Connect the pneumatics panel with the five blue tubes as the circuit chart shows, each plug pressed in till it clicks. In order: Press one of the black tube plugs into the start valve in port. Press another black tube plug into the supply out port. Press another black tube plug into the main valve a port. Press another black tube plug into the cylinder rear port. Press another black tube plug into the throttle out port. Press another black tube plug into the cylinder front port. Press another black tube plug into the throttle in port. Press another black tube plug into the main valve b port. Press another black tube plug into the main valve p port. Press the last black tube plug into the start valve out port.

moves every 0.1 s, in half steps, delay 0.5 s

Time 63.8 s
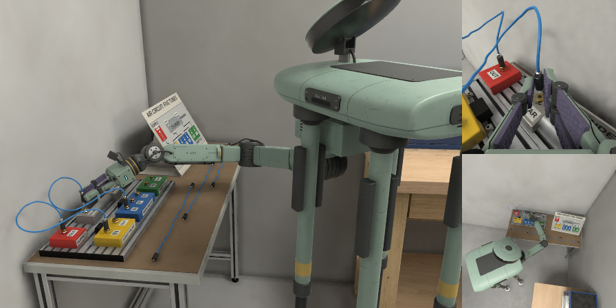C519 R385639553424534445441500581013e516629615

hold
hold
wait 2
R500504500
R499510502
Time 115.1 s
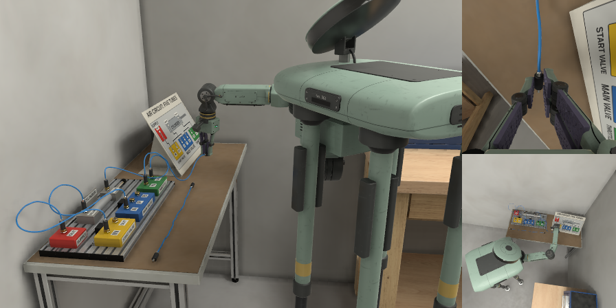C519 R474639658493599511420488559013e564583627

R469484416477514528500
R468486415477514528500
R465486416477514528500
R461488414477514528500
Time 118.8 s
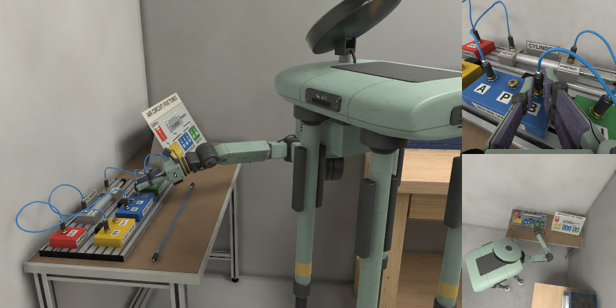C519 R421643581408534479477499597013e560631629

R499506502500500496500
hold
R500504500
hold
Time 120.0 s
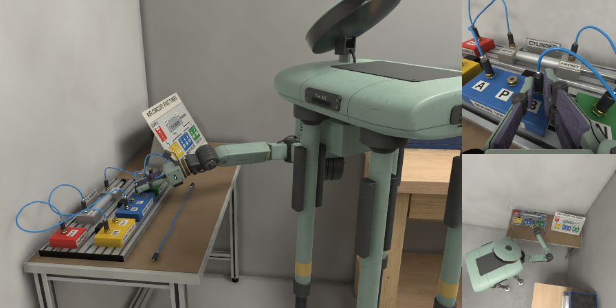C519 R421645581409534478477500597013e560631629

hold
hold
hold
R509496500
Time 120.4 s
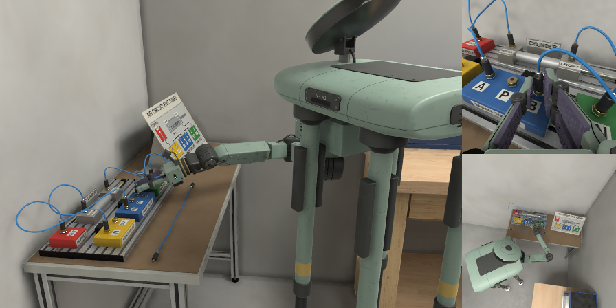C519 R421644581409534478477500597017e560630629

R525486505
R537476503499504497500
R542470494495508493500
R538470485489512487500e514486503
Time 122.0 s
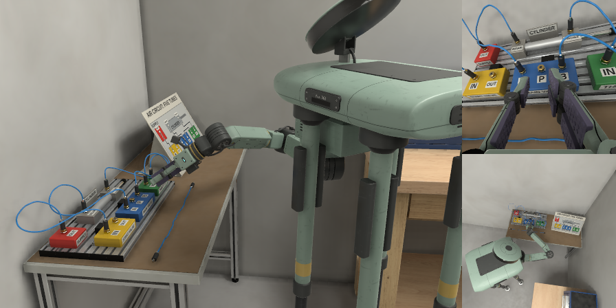C519 R438632567418557495514528595028e553622630

R508500454482524478500
R506500453482524478500
R506502453481522480500
R506502453480522479500
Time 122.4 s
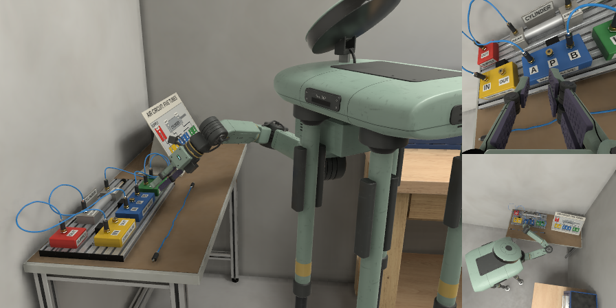C519 R440631557428569500535537586028e538616627

R506504453480522479500
R505504455481522480500
R503504454481522480500
R503504454481522480500
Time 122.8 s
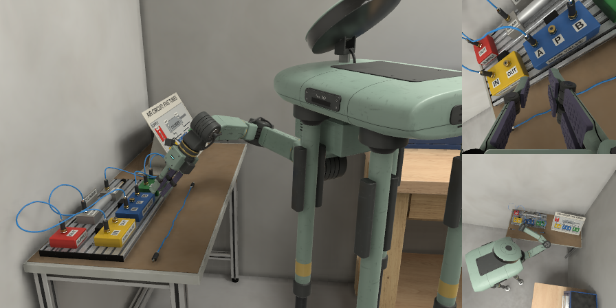C519 R442631547440580502556541572028e524611622

R503506454481522480500
R503508454482524478500
R502508453481522480500e473484475
R502508453481522480500e478478478
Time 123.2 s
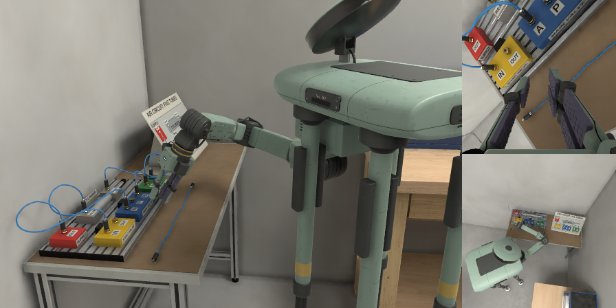C519 R444632537453588498573540555028e513609615

R502508453480524479500e478492478
R501512454480522479500e475510475
R499512453480522479500e474522474
R498512455481522480500e477520476
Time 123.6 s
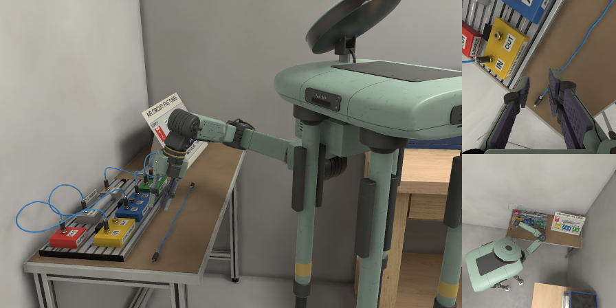C519 R444634527467594493587534536028e504608607

R498516455481524480500e480524479
R498522460481524480500
R498524460479522481500
R496528466482518483500
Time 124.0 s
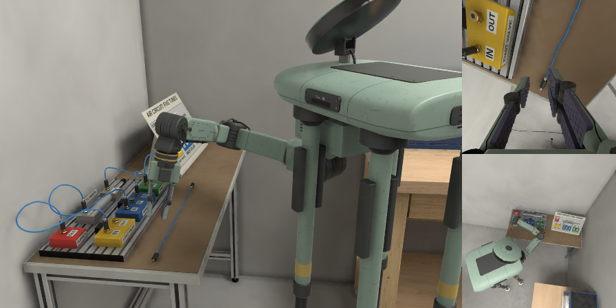C519 R445636517480597484596523516028e498606602

R497528480490514490500
R500522488494508494500
hold
hold
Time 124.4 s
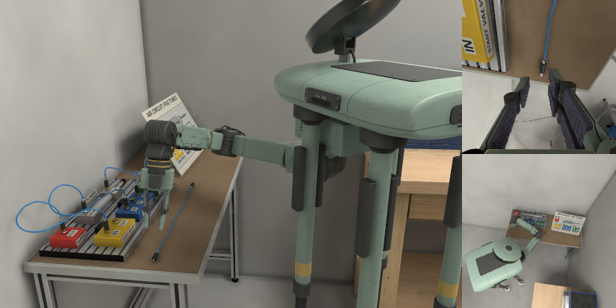C519 R444640507491596473600508496028e494612597

R500500500
hold
R500512500
R500530500
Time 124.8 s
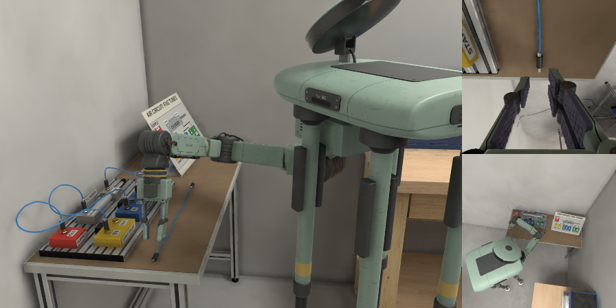C519 R444645503496594466599500487028e493617595

R500542500
R499546502
R499538502
R500530500
R500522500
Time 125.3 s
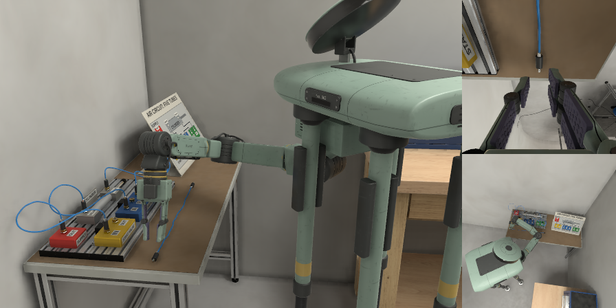C519 R444646503496594466599500487028e493618595

R500516500
R500510500
hold
R500504500500500500472
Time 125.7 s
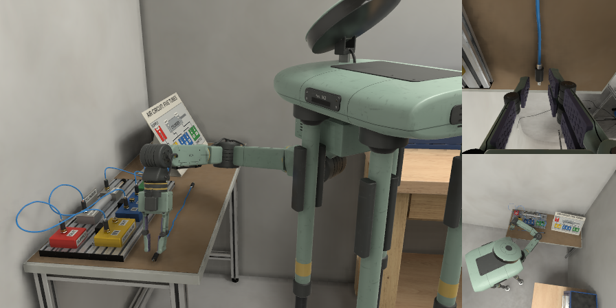C519 R444655503496594466599500487028e494623596

hold
hold
hold
hold
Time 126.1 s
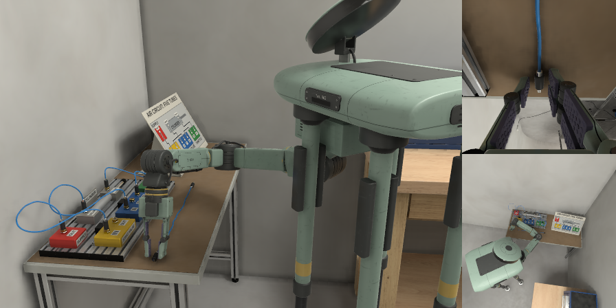C519 R444658503496594466599500487028e495624596

hold
hold
hold
hold
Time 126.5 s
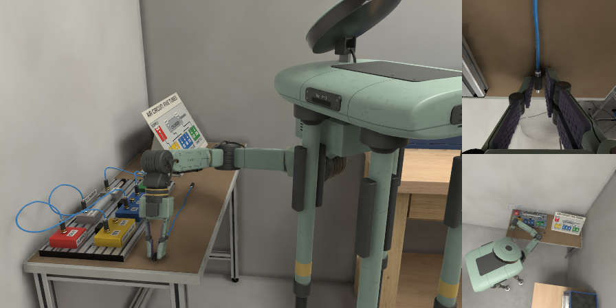C519 R444658503496594466599500487014e495625596

hold
R496482502501500503500
R495462504502498504500
R498450508508488509500e491468495
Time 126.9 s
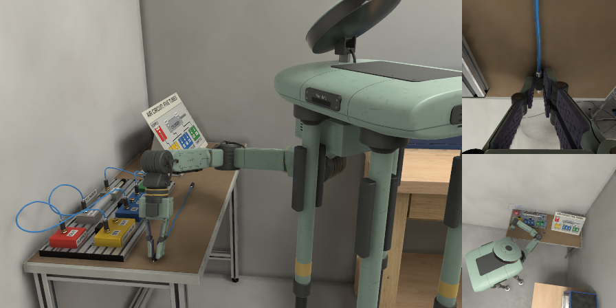C519 R444659503496594466599499487013e495625596

R499448511515480518500
R494450515518478522500
R492452518520476521500
R492454523520476521500
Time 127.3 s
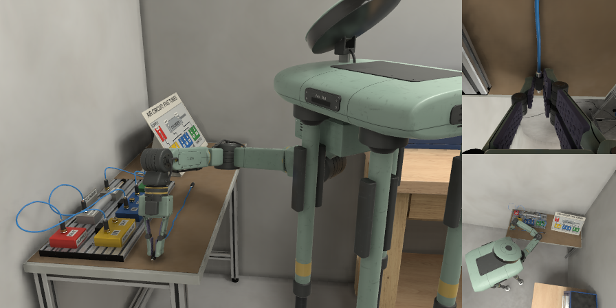C519 R444656503495594466599501487013e495624596

R491456527519476523500
R489458531519476523500
R487462532520476521500
R487462532520476521500
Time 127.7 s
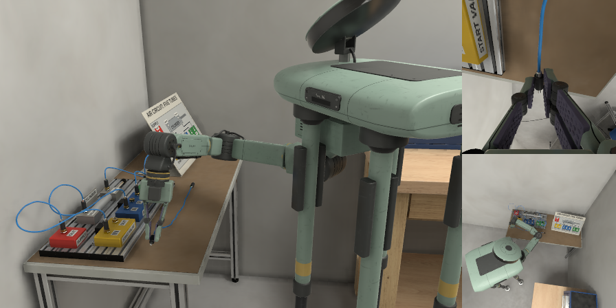C519 R443645506487596475599514502013e493615596

R487466534519476523500
R487468539518476522500
R487470539518476522500
R485472538520476521500e524488523
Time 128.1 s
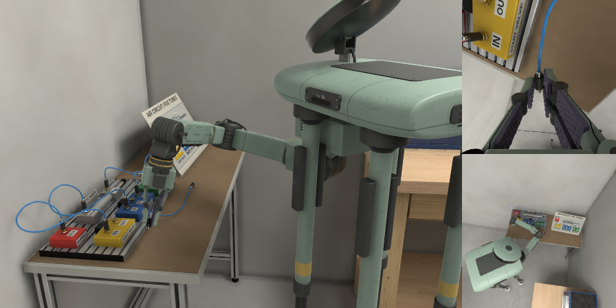C519 R440636512474596486593529523013e495605597

R485472539519476523500
R484474541518478522500
R484476544519476523500
R484480544520476521500
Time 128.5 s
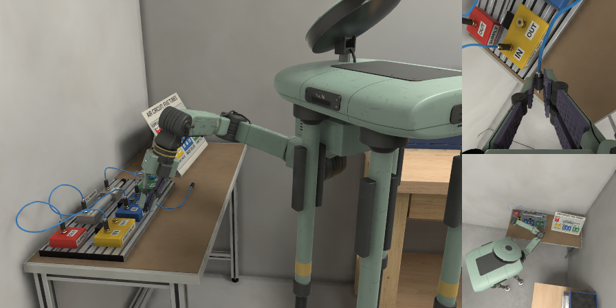C519 R438628520461592493581538544013e499599601

R484482544519476523500
R483482546519476523500
R485486547518476522500
R484488548518476522500
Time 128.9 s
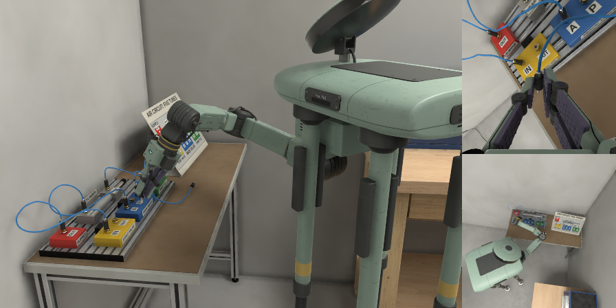C519 R434622529446584497565543563013e505597607

R482490547519476523500
R481494549519476523500
R481498549518476522500
R481502549519476523500
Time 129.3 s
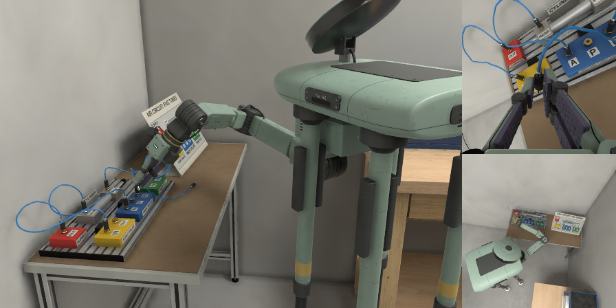C519 R430618538433575498544541580013e513597614

R483508550519476523500
R484516548518476522500
R483522546518476522500
R485532542519476523500
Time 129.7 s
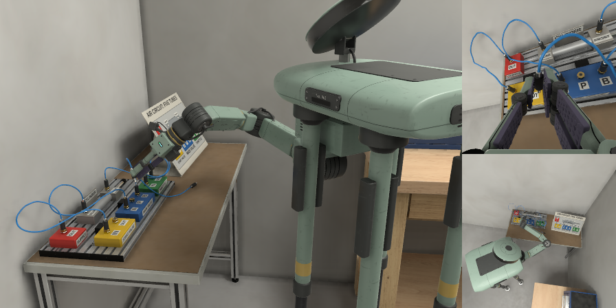C519 R426616549423563494522535591013e524601621

R488538537519476523500
R490546529519476523500
R492550523519478520500
R494550515514484515500
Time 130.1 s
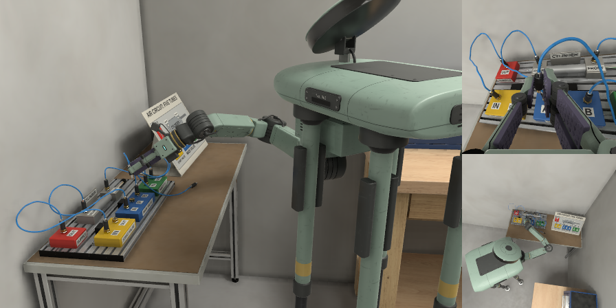C519 R422619559415551488499523597013e536610627

R498546508508490509500
R500540504504494505500
R501530503e505510498
R500516500e504506500
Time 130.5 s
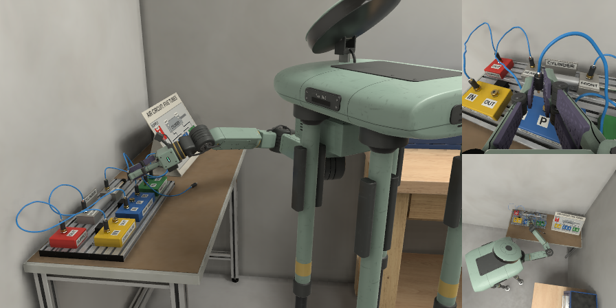C519 R419628567410538478479507598013e547621629

Re500502500
R499500502
hold
R500500500
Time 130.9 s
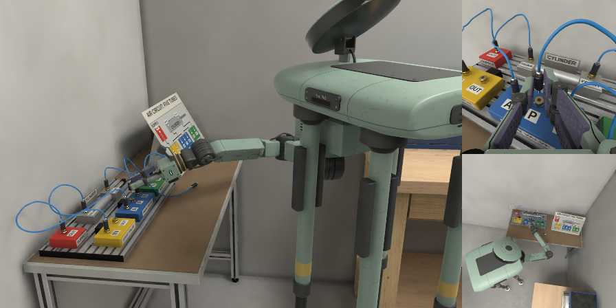C519 R419637568410534474472499596013e552629629

hold
R501508498
R500514500
R502516501
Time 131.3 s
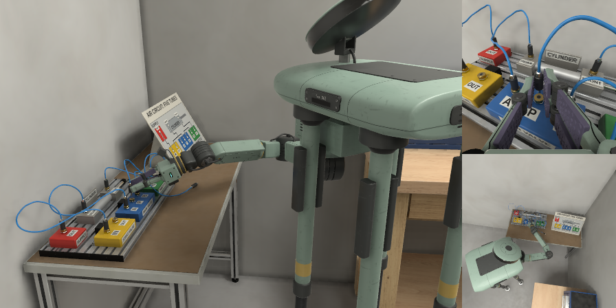C519 R419638569410534474472500596013e552629629

R502514501
R500514500
R498512499
hold
R498506499499500497500
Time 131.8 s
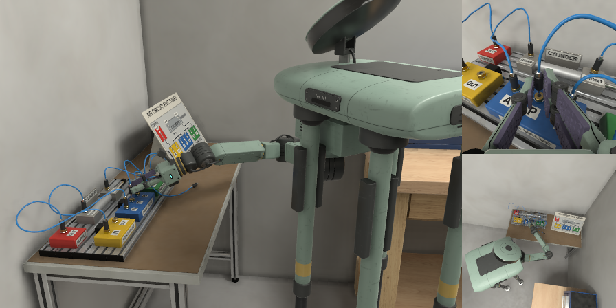C519 R419640568410534474472499596013e552630628

hold
hold
R498514499
R498522499
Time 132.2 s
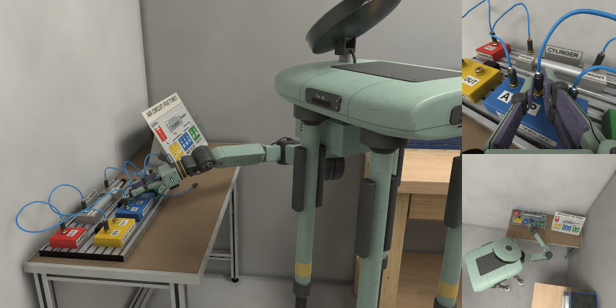C519 R419642569410534474472499596013e553633628

R498528499500500496500
R497532498
R497528498
hold
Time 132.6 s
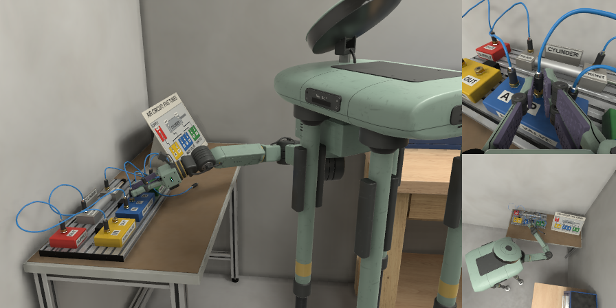C519 R419642569410534474472500596013e553633628

R498514499501500494500e495484504
R500506500500500496500
R500504500
hold
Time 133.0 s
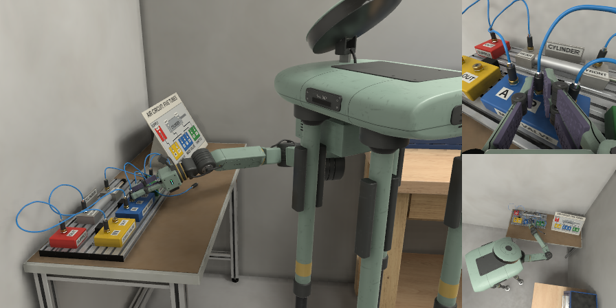C519 R419645569409533474472499596013e553635627

hold
R500500500
R500496500500500500500
hold
